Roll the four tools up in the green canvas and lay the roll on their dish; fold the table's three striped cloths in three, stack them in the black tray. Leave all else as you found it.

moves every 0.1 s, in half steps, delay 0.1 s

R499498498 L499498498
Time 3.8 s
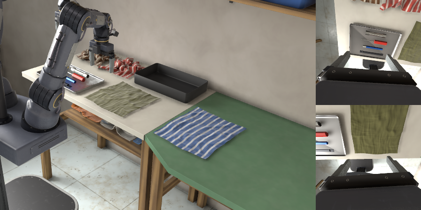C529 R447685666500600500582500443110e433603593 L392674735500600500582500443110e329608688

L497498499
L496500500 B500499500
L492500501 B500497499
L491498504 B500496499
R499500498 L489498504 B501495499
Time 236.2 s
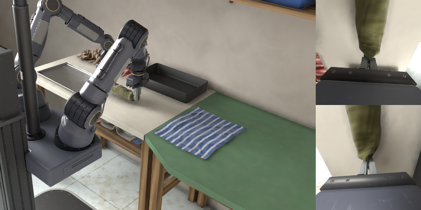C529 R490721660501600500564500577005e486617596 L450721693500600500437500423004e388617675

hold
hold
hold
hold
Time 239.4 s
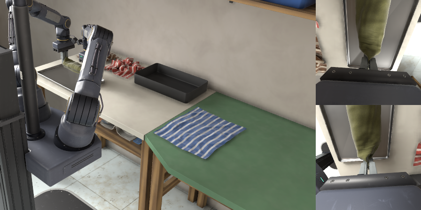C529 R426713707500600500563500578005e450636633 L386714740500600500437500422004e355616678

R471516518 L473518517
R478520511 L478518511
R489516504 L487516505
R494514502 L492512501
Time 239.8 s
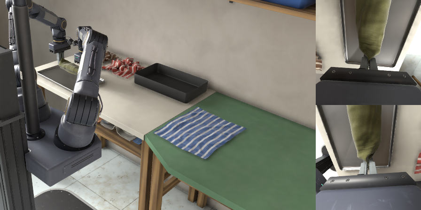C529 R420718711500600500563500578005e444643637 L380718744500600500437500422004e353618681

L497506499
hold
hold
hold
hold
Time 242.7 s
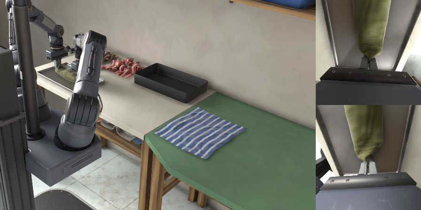C529 R416727708501600500564500577005e443644638 L377727740500600500436500423004e352620682

R498500494
hold
hold
hold
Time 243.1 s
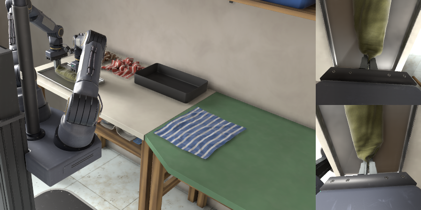C529 R416727707500600500564500577005e443643638 L376727740500600500436500423004e352620682

hold
R499502498501498502510 L500500496501500502510
R500502500501498502517 L502500495503500501518
L500500496
R501500497500500500525 L499500496500500500526
R502498495 L497500499
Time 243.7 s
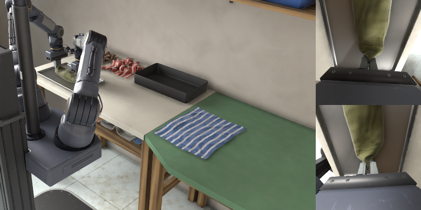C529 R416727707500600500563500578016e443644638 L376727739499600501437500423009e352620682

R504496494500500500506 L496496501500500500513
R506496493 L494494502
R508496493 L493494505
R510492492 L491492506
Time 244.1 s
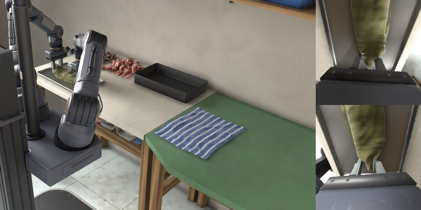C529 R417727707500600500563500578036e444643637 L375727740499600500436500423036e352620682

R511488489 L491490506
R511482489 L490482506
R511478489500500500503 L491476506500500500503
R508468493 L493468503
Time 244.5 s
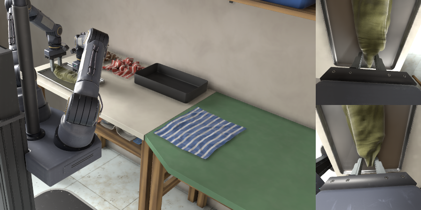C529 R419725705500600500563500578036e446640636 L374725742499600500436500423036e351620682

R504462494 L496462501
R502456495 L497456499
R500458496 L499456498
R501464497 L501462497
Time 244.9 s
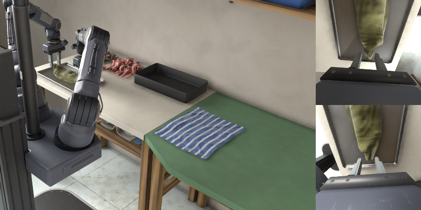C529 R420718704500600500563500578039e447637634 L372718742499600500437500423039e350618679

R499472498 L501474497
R501484497 L501484497
hold
hold
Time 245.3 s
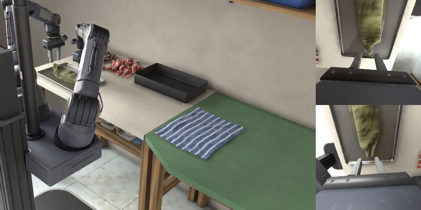C529 R420712704500600500563500578039e446635633 L372712742499600500437500423039e350616677

hold
hold
hold
L499500498
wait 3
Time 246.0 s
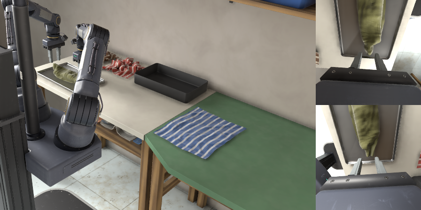C529 R420712704500600500563500578039e446635633 L372712742499600500436500423039e350616677

R511488500500500500497 L512488497502498499497
R525480503502500499492 L528478500502498499493
R542474507 L545472499
R554476511500500500489 L558474500500500500489
R562480516 L570480502
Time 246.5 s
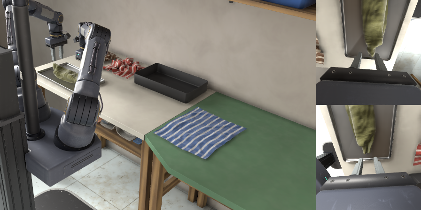C529 R425709705500600500563500578031e449634632 L378709743500600501437500422039e352615677

R570488519500502500497 L579488503499500498497
R574492522 L583492503
R574494524 L585494503
R567496523 L578494501
